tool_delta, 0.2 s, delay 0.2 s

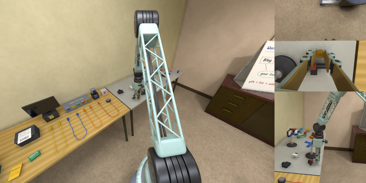R 8 752 859, 0 100 1, -82 0 -57, 30. Camera 812, 0 61 79, 100 0 0

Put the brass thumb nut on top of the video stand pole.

R479470427499500468470
